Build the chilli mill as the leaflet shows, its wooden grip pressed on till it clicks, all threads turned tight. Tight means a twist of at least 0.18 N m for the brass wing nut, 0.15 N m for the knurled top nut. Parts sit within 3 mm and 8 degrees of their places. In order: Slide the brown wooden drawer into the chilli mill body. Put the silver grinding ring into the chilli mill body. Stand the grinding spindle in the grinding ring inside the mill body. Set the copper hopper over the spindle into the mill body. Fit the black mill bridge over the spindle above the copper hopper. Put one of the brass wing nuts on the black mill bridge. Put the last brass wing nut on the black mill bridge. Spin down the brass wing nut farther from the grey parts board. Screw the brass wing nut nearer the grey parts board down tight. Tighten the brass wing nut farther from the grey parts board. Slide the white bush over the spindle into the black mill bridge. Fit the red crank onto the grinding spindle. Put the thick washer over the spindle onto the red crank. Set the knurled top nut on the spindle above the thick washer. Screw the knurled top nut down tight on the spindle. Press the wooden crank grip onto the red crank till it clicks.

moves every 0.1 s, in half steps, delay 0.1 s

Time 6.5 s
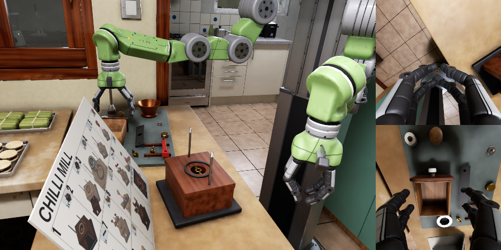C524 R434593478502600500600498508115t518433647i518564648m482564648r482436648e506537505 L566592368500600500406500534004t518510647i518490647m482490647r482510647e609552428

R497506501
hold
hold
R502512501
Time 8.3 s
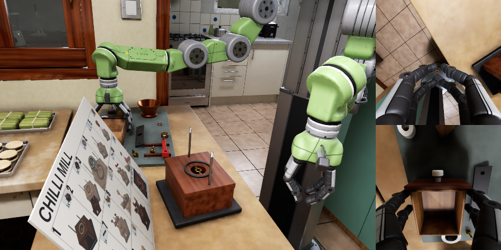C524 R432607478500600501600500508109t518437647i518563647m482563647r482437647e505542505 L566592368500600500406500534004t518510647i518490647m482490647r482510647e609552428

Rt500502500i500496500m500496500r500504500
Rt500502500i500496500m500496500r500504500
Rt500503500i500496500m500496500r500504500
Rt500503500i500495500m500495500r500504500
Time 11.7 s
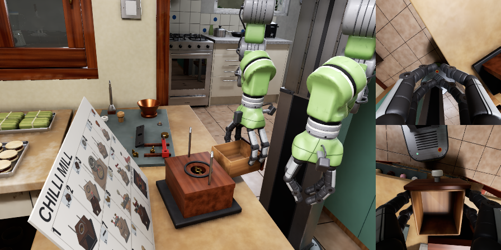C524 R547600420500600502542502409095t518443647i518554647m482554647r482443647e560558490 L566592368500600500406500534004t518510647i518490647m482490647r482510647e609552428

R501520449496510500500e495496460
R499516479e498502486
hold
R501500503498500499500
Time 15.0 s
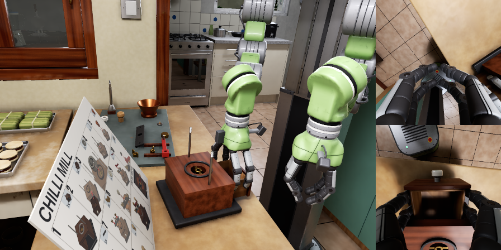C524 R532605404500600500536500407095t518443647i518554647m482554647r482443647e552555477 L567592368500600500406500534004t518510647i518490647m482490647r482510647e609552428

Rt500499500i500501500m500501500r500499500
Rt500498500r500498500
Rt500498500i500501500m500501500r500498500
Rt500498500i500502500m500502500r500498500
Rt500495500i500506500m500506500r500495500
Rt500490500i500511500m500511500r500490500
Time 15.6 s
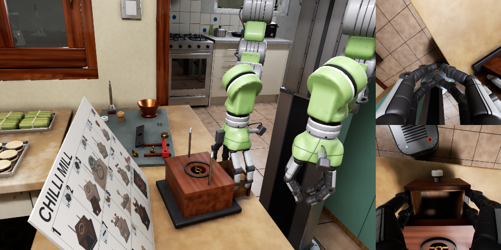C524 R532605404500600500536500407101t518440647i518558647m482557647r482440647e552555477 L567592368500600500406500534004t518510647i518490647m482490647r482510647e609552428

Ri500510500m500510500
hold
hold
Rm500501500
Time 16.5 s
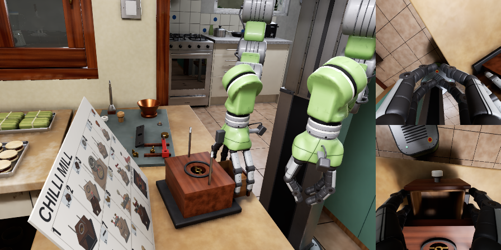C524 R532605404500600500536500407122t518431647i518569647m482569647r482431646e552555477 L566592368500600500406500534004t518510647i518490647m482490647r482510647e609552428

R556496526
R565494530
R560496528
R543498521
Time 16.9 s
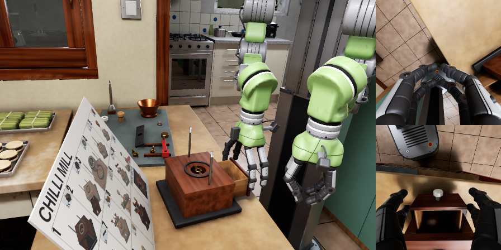C524 R545604409499600500536500407122t518431647i518569647m482569647r482431646e558559484 L567592368500600500406500534004t518510647i518490647m482490647r482510647e609552428

R523498512
hold
hold
hold
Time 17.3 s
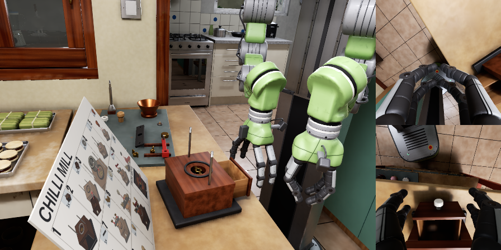C524 R548604410499600500536500407122t518431647i518569647m482569647r482431646e559559485 L566592368500600500406500534004t518510647i518490647m482490647r482510647e609552428

hold
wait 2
R498498504
hold
hold
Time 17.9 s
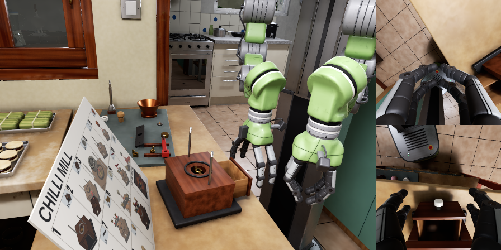C524 R547604410500600500536500407122t518431647i518569647m482569647r482431646e559559485 L567592368500600500406500534004t518510647i518490647m482490647r482510647e609552428

R501500503
hold
Rt500506500i500494500m500494500r500506500
Rt500511500i500489500m500489500r500512500
Rt500511500i500488500m500488500r500512500
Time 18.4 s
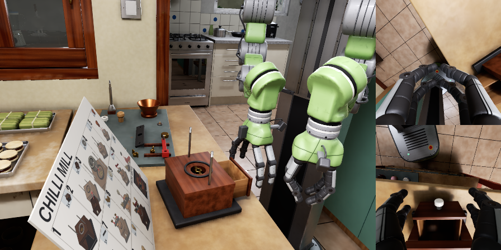C524 R547604410500600500536500407119t518432647i518567647m482568647r482432647e559559485 L567592368500600500406500534004t518510647i518490647m482490647r482510647e609552428

Rt500508500i500489500m500489500r500512500
Rt500505500i500490500m500490500r500505500
Rt500504500i500495500m500495500r500505500
Rt500506500i500497500m500496500r500504500
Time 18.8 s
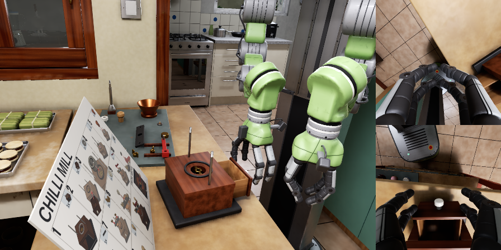C524 R547604410500600500536500407092t518445647i518552647m482553647r482447647e559559485 L567592368500600500406500534004t518510647i518490647m482490647r482510647e609552428

Rt500499500i500494500m500494500r500507500
Rt500510500i500477498m500477498r500523499
Rt500502500i500501500m500501500r500501500
Rt500502499i500507500m500507500r500494500
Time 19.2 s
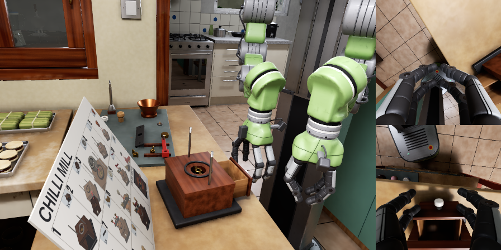C524 R547604410500600500536500407069t518452647i518538646m482538646r482461646e559559485 L567592368500600500406500534004t518510647i518490647m482490647r482510647e609552428

hold
Rt500499500
hold
R491498500
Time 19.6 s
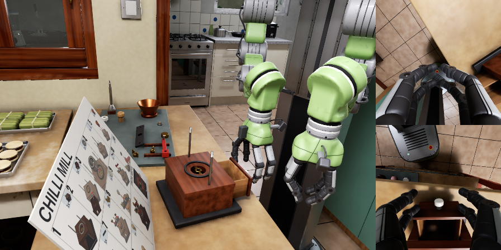C524 R547604410500600500536500407082t518451647i518549647m482549647r482451647e559559485 L567592368500600500406500534004t518510647i518490647m482490647r482510647e609552428

R479498494
R464498487
R454498484
R453498483
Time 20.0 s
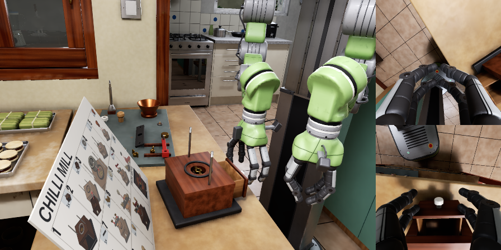C524 R541604408500600500536500407082t518451647i518549647m482549647r482451647e556558482 L567592368500600500406500534004t518510647i518490647m482490647r482510647e609552428

R456498485
R466498488
R477498493
R487500498
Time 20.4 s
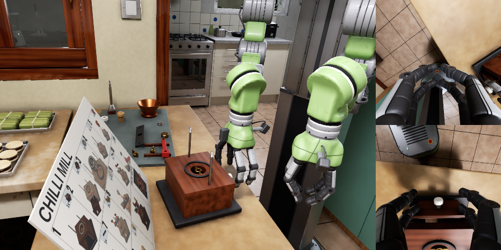C524 R533604405500600500536500407082t518451647i518549647m482549647r482451647e553556478 L566592368500600500406500534004t518510647i518490647m482490647r482510647e609552428

hold
R499498502
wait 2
R503498504t500505500i500495500m500495500r500505500
R506496505t500510500i500488500m500488500r500512500
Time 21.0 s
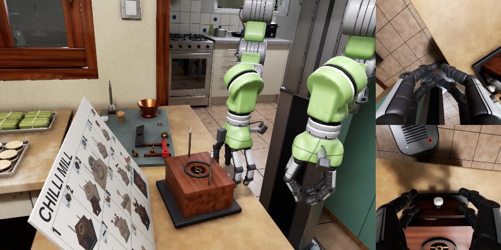C524 R533604404500600500536500407080t518452647i518548647m482548647r482452647e553556478 L567592368500600500406500534004t518510647i518490647m482490647r482510647e609552428

R506486505t500502500i500498500m500498500r500502500
R504474504t500502500i500494500m500493500r500506500
R503458504t500499500i500502500m500502500r500498500
R499446506
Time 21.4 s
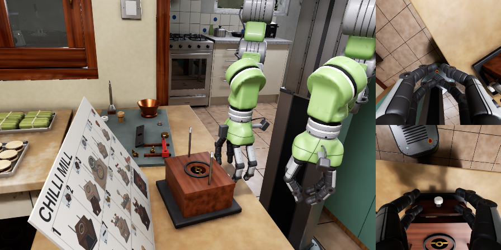C524 R534599405499600500536500407068t518457647i518541647m482541647r482459647e553554478 L567592368500600500406500534004t518510647i518490647m482490647r482510647e609552428

R484430523i500503500
R463422547
R438426572
R418440589
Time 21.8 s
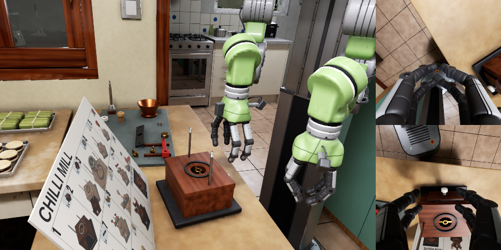C524 R527585413499600499537499407071t518456647i518544647m482543647r482457647e551547483 L567592368500600500406500534004t518510647i518490647m482490647r482510647e609552428

R403450592
R396456589503500499500
R389480579
R385510570e461470530 Le498502499
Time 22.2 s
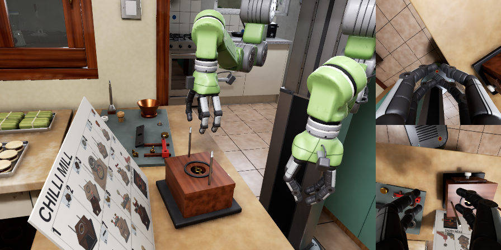C524 R506577430500600499537499407071t518456647i518544647m482543647r482456647e544541492 L566592368500600500406500534004t518510647i518490647m482490647r482510647e609552428

R381538559
R382552549
R379562541
R375560532499500502500
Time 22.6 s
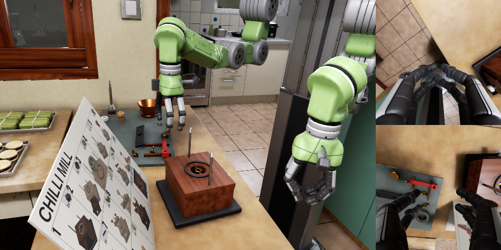C524 R482586440501600500537500407071t518456647i518544647m482543647r482456647e534541494 L566592368500600500406500533004t518510647i518490647m482490647r482510647e609552428

R373560522
R373560513
R379556505
R389552498
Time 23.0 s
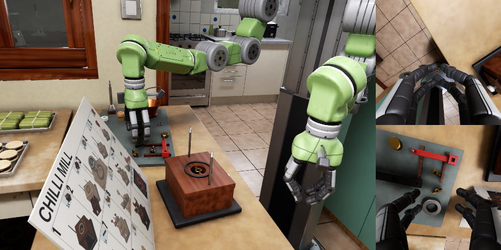C524 R459597443502600501537500407071t518456647i518544647m482543647r482456647e521542491 L566592368500600500406500534004t518510647i518490647m482490647r482510647e609552428

R421546497
R456538498
R484524501
hold
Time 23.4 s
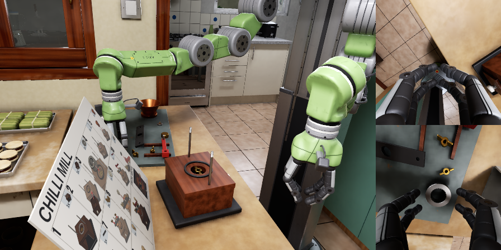C524 R445607443501600500537500407071t518456647i518544647m482543647r482456647e508537487 L566592368500600500406500534004t518510647i518490647m482490647r482510647e610552428

hold
hold
hold
hold
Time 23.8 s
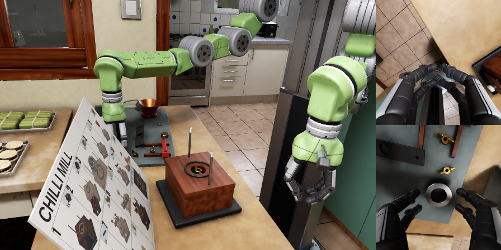C524 R444607443500600500537500407071t518456647i518544647m482543647r482456647e508537487 L566592368500600500406500533004t518510647i518490647m482490647r482510647e610552428

R500500500
hold
R503498499
hold
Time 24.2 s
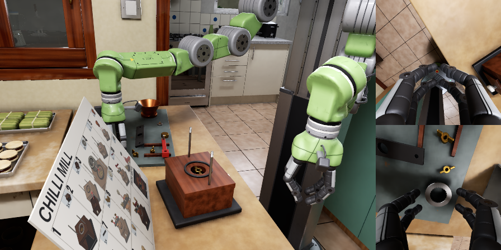C524 R444607442500600500537500407071t518456647i518544647m482543647r482456647e508537486 L566592368500600500406500534004t518510647i518490647m482490647r482510647e610552428

hold
hold
R502514505
R504528506
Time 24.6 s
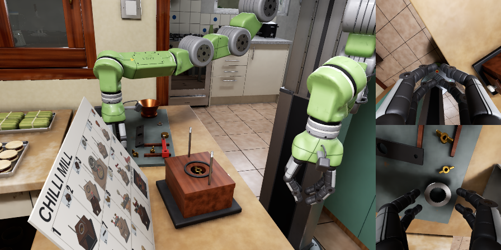C524 R444607442500600500537500407071t518456647i518544647m482543647r482456647e508537486 L566592368500600500406500534004t518510647i518490647m482490647r482510647e610552428

R504532504
R503524504
R503514504
hold
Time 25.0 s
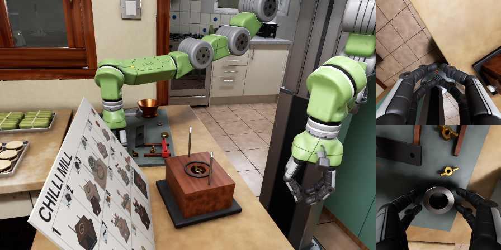C524 R445614443500600500537500407071t518456647i518544647m482543647r482456647e507539486 L566592368500600500406500534004t518510647i518490647m482490647r482510647e610552428

hold
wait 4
R504496502
hold
hold
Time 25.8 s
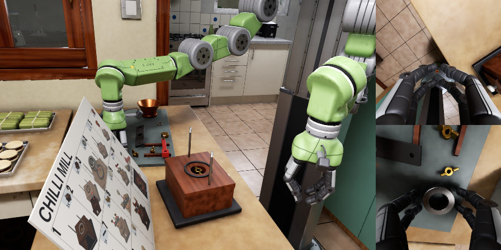C524 R445614443500600500537500407071t518456647i518544647m482543647r482456647e508539487 L566592368500600500406500534004t518510647i518490647m482490647r482510647e610552428

hold
Rt500505500i500495500m500495500r500505500
hold
Rt500505500i500495500m500495500r500505500
R501498503t500505500i500495500m500495500r500505500
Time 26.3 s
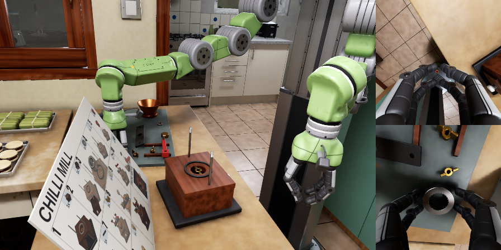C524 R445613443500600500537500407062t518461647i518539647m482539647r482461647e508539487 L566592368500600500406500534004t518510647i518490647m482490647r482510647e610552428

Rt500505500i500495500m500495500r500505500
Rt500505500i500495500m500495500r500505500
Rt500506500i500495500m500495500r500505500
Rt500506500i500495500m500495500r500505500
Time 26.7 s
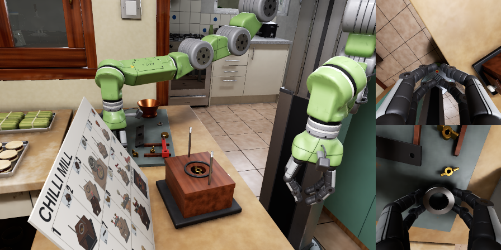C524 R445613443500600500537500407051t518467647i518534647m482534647r482466647e508539487 L566592368500600500406500534004t518510647i518490647m482490647r482510647e610552428

Rt500501500i500495500m500500499r500505500
Rt500504499i500495499m500495499r500504499
R502498501500502500500t500508498i500489498m500488498r500510498
Rt500513496i500483496m500482496r500516496
Ri500482496m500482496r500517496
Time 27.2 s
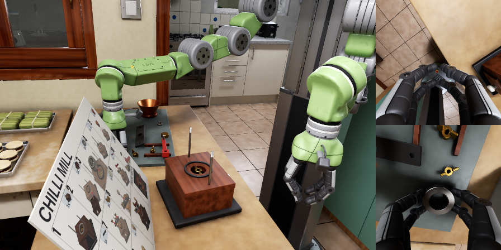C524 R445614443500600500536500407046t519470647i518532647m482532646r482469646e507539486 L566592368500600500406500534004t518510647i518490647m482490647r482510647e610552428

Rt500513497
R504494502
R504476502
R505452498
R517420484
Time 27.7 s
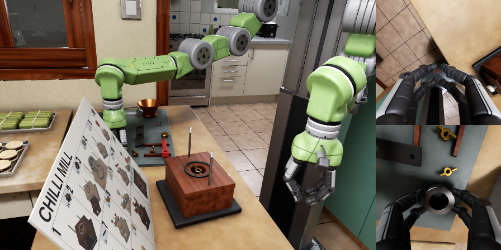C524 R445611442500600500536500407046t519470647i518532647m482532646r482469646e508539487 L566592368500600500406500534004t518510647i518490647m482490647r482510647e610552428

R534400468
R548390452
R560392443
R570408432
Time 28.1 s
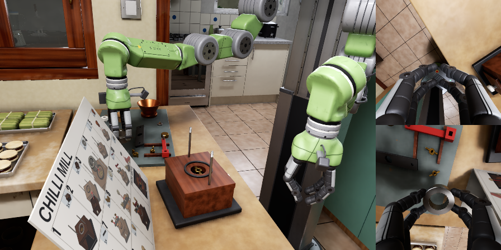C524 R452592435500600500536500407046t519470647i518532647m482532646r482469646e512535485 L566592368500600500406500533004t518510647i518490647m482490647r482510647e610552428

R579426421
R589444415
R595452413
R600460416
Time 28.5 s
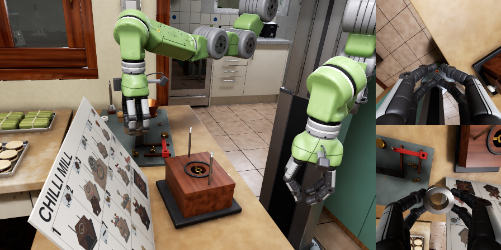C524 R470577416500600500536500407046t519470647i518532647m482532646r482469646e520527474 L566592368500600500406500534004t518510647i518490647m482490647r482510647e609552428

R604460420
R608460426
R611464434
R614486450
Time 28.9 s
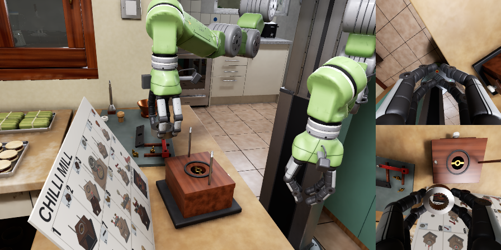C524 R489570402500600500536500407046t519470647i518532647m482532646r482469646e528525467 L566592368500600500406500534004t518510647i518490647m482490647r482510647e610552428

R610518468
R582562487
R547588501
R519584507
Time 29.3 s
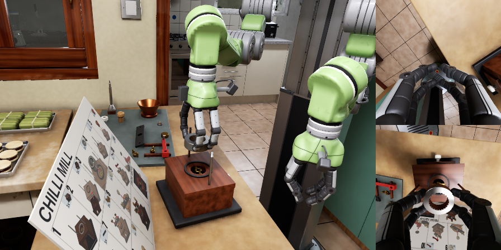C524 R509577395500600500536500407046t519470647i518532647m482532646r482469646e538529464 L567592368500600500406500533004t518510647i518490647m482490647r482510647e610552428

R504556504
R499526502
hold
hold
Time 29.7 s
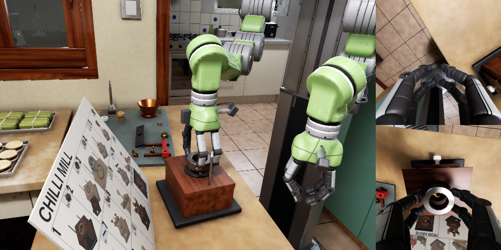C524 R510589395500600500536500407046t519470647i518532647m482532646r482469646e540538465 L566592368500600500406500534004t518510647i518490647m482490647r482510647e609552428

hold
R502496505
hold
R500500504
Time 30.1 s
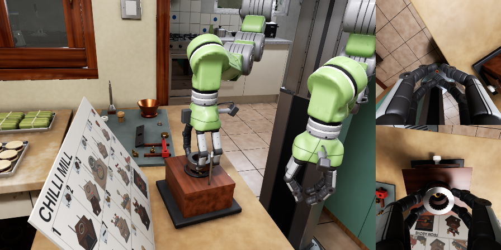C524 R510588395500600500536500407046t519470647i518532647m482532646r482469646e540538466 L567592368500600500406500533004t518510647i518490647m482490647r482510647e609552428

R498502504
R497504505
R499506506
R499508506
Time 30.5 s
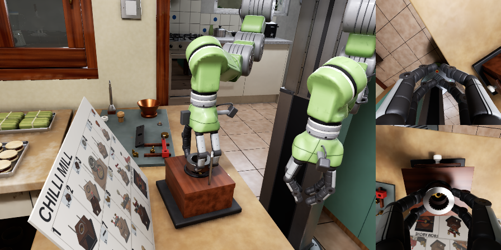C524 R509590396500600500536500407046t519470647i518532647m482532646r482469646e540539466 L566592368500600500406500534004t518510647i518490647m482490647r482510647e609552428

R500508504
R500508504
R501508503
R503506504
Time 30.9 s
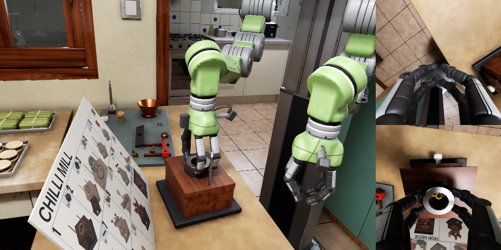C524 R509592396500600500536500407046t519470647i518532647m482532646r482469646e540540466 L567592368500600500406500534004t518510647i518490647m482490647r482510647e609552428

R500496504
Rt499512497i501482495m501483496r501516496
hold
hold
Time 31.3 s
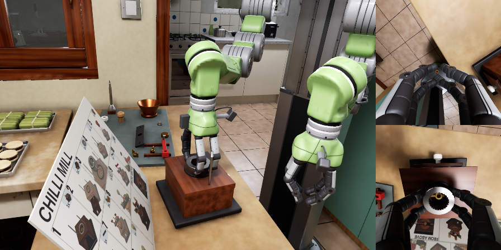C524 R509592396500600500536500407046t519470647i518532647m482532646r482469646e540540466 L566592368500600500406500533004t518510647i518490647m482490647r482510647e609552428

Ri501483495m501483496r501516496
R501496503i501483495m501483496r501516496
R501496503i501483495m501483496r501516496
Ri501483496m501483496r501516496
R503496504i501483496m501483496r501516496
R503498504i501483496m501483496r501516496
R503500504i501483496m501483496r501516496
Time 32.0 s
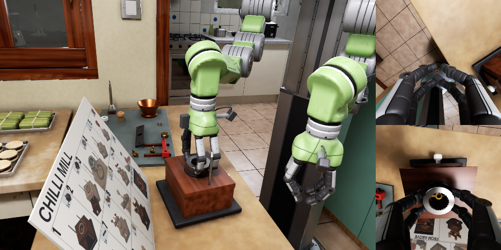C524 R509592396500600500536500407046t519470647i518532646m482532646r482469646e540540466 L566592368500600500406500534004t518510647i518490647m482490647r482510647e609552428

R501502503i501483496m501483496r501516496
R501502503i501483496m501483496r501516496
R501500503i501483496m501483496r501516496
Ri501483496m501483496r501516496
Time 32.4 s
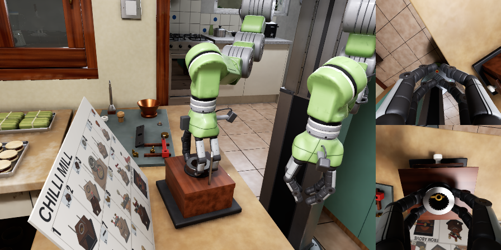C524 R509593396500600500536500407046t519470647i518532646m482532646r482469646e540541466 L566592368500600500406500534004t518510647i518490647m482490647r482510647e609552428

Ri501483496m501483496r501516496
Ri501483496m501483496r501516496
Ri501483496m501483496r501516496
Rt499511497i501483496m501484496r501515496
R501500503t500505499i501492499m501492499r501507499
Rt501500500i500500501m500500501r500500501
Rt500499500i500501500m500501500r500499500
Rt500499500i500502500m500502500r500499500
Rt499498500r500498500
Rt500497500i500503500m500503500r500496500
Rt500490500i500509500m500508500r500489500
Rr500487500
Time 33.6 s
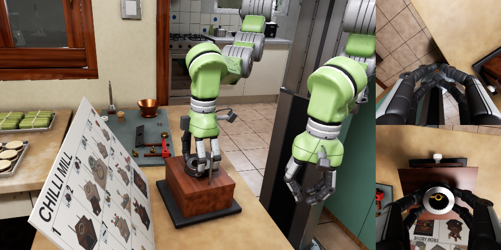C524 R509593396500600500536500407055t519465647i518536647m482536647r482466646e540541466 L567592368500600500406500534004t518510647i518490647m482490647r482510647e609552428

Ri500505500m500505500r500493500
Rt500499500i500501500r500499500
R501484503
R501462503
